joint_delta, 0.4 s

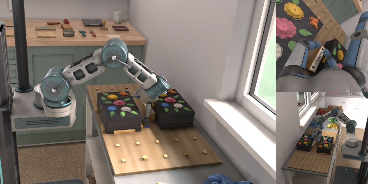R joints 80 -65 49 87 -70 34 32, 503 8 128, -1 81 -59, 100 1 0, 19, tips 0 -19 158, 124 0 138, 0 19 157, -124 0 138. Torso joints 535. Base. Camera 45 -1431 837, 26 87 -42, 96 -25 7

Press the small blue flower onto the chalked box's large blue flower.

R502512519495503503477501t500500500i500500500m500500500r500500500 B500500500
